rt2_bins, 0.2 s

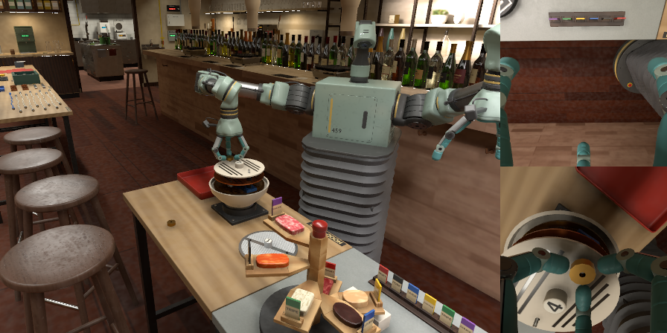R 345 -352 961, 0 0 -100, -91 41 0, 34, tips 0 -25 133, 21 12 133, -21 12 133. L 527 363 1141, 0 0 -100, 0 -100 0, 142, tips 0 82 147, 71 -41 147, -71 -41 147. Base. Camera 1375 259 1411, -82 -43 -37, -46 89 0

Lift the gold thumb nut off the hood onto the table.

0 128 128 127 128 128 37 197 128 130 128 126 127 128 130 127 128 128 128 128 128 128 128 0 128 128 128 128 128 128 128 128 128 128 128 128
